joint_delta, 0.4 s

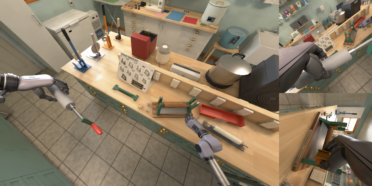R joints -29 34 110 34 -16 -72, 417 -418 146, 71 -41 -57, 50 87 -1, 29, tips 16 26 124, 22 69 125, 5 70 125, -12 65 122, -32 66 109. L joints 26 74 119 100 -84 -2, 441 380 508, -9 -11 -99, -76 64 0, 38, tips 15 -19 125, 23 -72 126, 5 -72 126, -13 -73 122, -33 -71 109. Torso joints 796. Base. Head 0 60. Camera 226 0 902, 50 0 -87, 0 -100 0

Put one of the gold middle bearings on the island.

R557406341513575421485t501518495i499489497m500494498r500497499l500500500 L505498498501495501485t502476494i500513497m500507498r500502500l499501500 B500500500
